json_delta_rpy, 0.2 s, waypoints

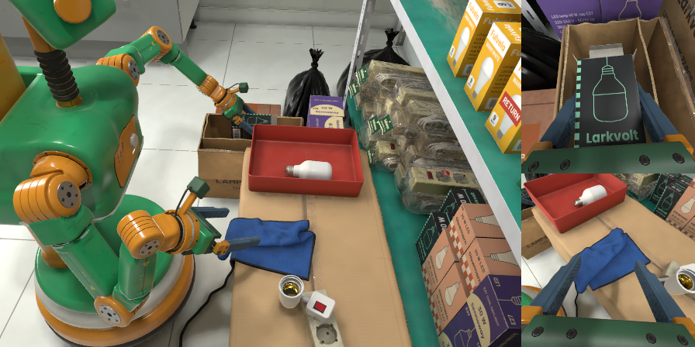R 358 -113 456, 55 56 -62, 71 -70 0, 80. L 375 449 234, 71 0 -70, 0 -100 0, 67. Camera 414 -569 1076, -2 70 -72, 100 5 2

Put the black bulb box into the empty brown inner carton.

{"right": {"position": {"x": 0.1, "y": 0.0, "z": -0.2}, "rotation": {"roll": 0.1, "pitch": 0.0, "yaw": 0.0}}, "left": {"position": {"x": 0.0, "y": 1.0, "z": -33.8}, "rotation": {"roll": 0.3, "pitch": 0.4, "yaw": 0.0}, "grip": 0.81}}
